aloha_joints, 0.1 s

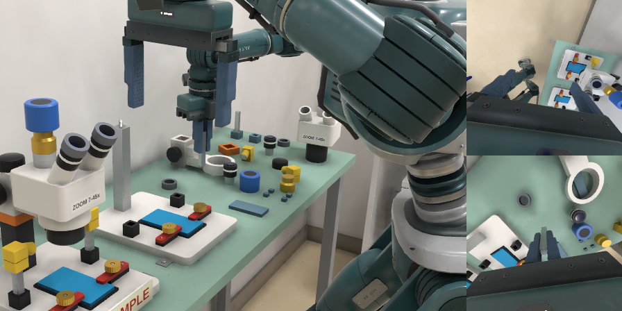R joints 75 53 -82 114 -100 90 102, 409 -212 95, 0 -1 -100, -65 -76 0, 11. L joints 151 76 -118 113 -64 112 -71, 329 366 351, 1 0 -100, 94 -35 1, 110. Torso joints 361. Base. Camera 175 1018 541, 12 -93 -35, -99 -15 4
[2.630, 1.320, -2.063, 1.974, -1.123, 1.961, -1.247, 1.00, 1.305, 0.920, -1.431, 1.998, -1.749, 1.575, 1.773, 0.10, 0.361, 0.000, 0.000, 0.000]

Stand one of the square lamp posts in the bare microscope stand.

[2.630, 1.320, -2.062, 1.973, -1.122, 1.961, -1.247, 1.00, 1.339, 0.746, -1.462, 1.917, -1.750, 1.582, 1.702, 0.00, 0.360, 0.000, 0.000, 0.000]
